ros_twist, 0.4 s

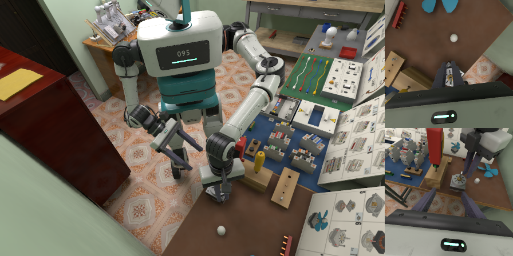R 450 -26 117, 45 65 -62, 82 -57 0, 82. L 601 49 80, 12 1 -99, 8 -100 0, 17. Base. Camera 863 -25 759, -66 1 -75, 13 99 -10

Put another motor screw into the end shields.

right_twist: {linear: {x: 0.000, y: 0.000, z: 0.000}, angular: {x: 0.00, y: 0.00, z: 0.00}}
right_gripper: {position: 0.082}
left_twist: {linear: {x: 0.002, y: 0.046, z: 0.052}, angular: {x: 0.02, y: 0.01, z: -0.45}}
left_gripper: {position: 0.017}
cmd_vel: {linear: {x: 0.000, y: 0.000}, angular: {z: 0.000}}
